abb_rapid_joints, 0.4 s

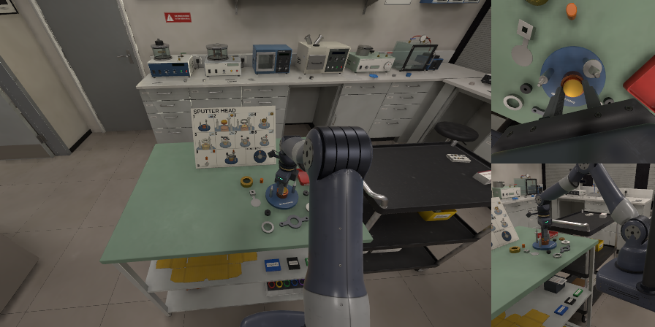R joints -2 47 70 0 63 -58, 594 21 58, 0 0 -100, 87 -49 0, 37. Torso joints 499. Base. Head 3 40. Camera 26 157 674, 76 3 -65, 4 -100 0
MoveAbsJ [-2.3,47.5,69.8,0.0,62.6,-58.2], vmax, fine, tool0;
g_MoveTo 36.5;
Set_torso [499.3];
Set_base [0.0,0.0,0.0];
Set_head [2.5,40.3];

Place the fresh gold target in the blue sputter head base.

MoveAbsJ [-2.2,47.5,69.8,0.0,62.7,-58.3], vmax, fine, tool0;
g_MoveTo 52.0;
